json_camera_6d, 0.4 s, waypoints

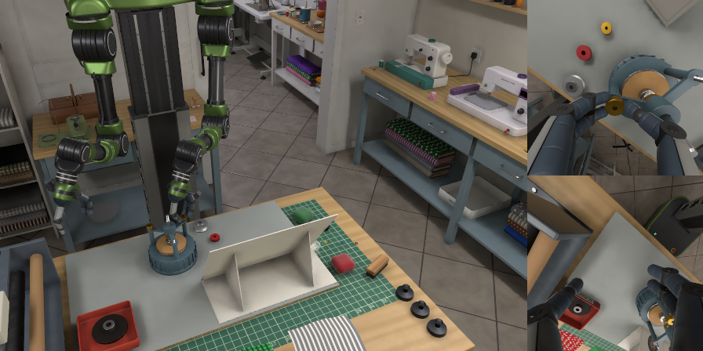R -608 146 1415, 0 83 56, 38 -52 77, 90, tips 0 -54 146, 12 53 146, -12 53 147. L -284 143 1543, 1 83 55, -49 49 -73, 18, tips 0 19 145, 12 -15 146, -12 -16 146. Base. Camera 1971, 0 -83 -55
{"right": {"position": [-0.608, 0.146, 1.415], "rotation": [-0.927, -0.209, 0.313, 0.376, -0.517, 0.769], "gripper": 0.090, "thumb": [0.000, -0.054, 0.146], "index": [0.012, 0.053, 0.146], "middle": [-0.012, 0.053, 0.147]}, "left": {"position": [-0.284, 0.143, 1.543], "rotation": [0.873, 0.265, -0.409, -0.488, 0.485, -0.726], "gripper": 0.018, "thumb": [0.000, 0.019, 0.145], "index": [0.012, -0.015, 0.146], "middle": [-0.012, -0.016, 0.146]}, "base": [0.000, 0.000, 0.000]}

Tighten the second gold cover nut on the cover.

{"right": {"position": [-0.608, 0.146, 1.415], "rotation": [-0.927, -0.209, 0.313, 0.376, -0.517, 0.769], "gripper": 0.090, "thumb": [0.000, -0.054, 0.146], "index": [0.012, 0.052, 0.146], "middle": [-0.012, 0.053, 0.147]}, "left": {"position": [-0.286, 0.143, 1.543], "rotation": [0.091, 0.553, -0.828, -0.996, 0.058, -0.070], "gripper": 0.002, "thumb": [0.000, 0.011, 0.142], "index": [0.012, -0.011, 0.144], "middle": [-0.012, -0.012, 0.145]}, "base": [0.000, 0.000, 0.000]}
